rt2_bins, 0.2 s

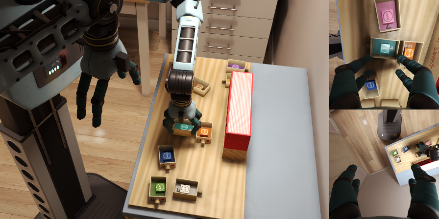R 336 -93 1312, 0 0 -100, 0 100 0, 112, tips 19 -66 131, 19 66 131, -19 66 131, -19 -66 131. L 326 231 876, -1 10 -99, 90 44 4, 54, tips 19 36 131, 19 -35 131, -19 -35 131, -19 35 131. Base. Camera 718 -492 1873, -36 56 -74, 85 53 -1

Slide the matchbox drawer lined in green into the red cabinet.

0 128 128 128 128 128 128 0 128 128 128 128 128 128 128 128 128 128 128 128 138 88 128 130 131 130 130 128 128 128 128 128 128 128 128 128 128 128 128 128 128 128
